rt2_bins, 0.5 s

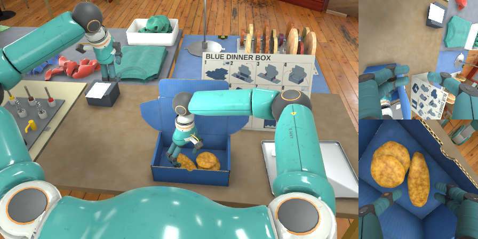R 470 -5 51, -2 1 -100, -69 72 2, 62, tips 0 -40 140, 12 39 140, -12 39 141. L 573 209 340, 45 -3 -89, 89 -3 45, 32, tips 0 25 129, 12 -24 131, -12 -24 130. Base. Camera -196 -77 805, 75 10 -65, 9 -99 -5

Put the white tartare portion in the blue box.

0 128 127 152 128 128 128 143 128 132 126 128 125 128 128 125 128 128 128 128 128 128 128 190 128 128 128 128 128 128 128 128 128 128 128 128
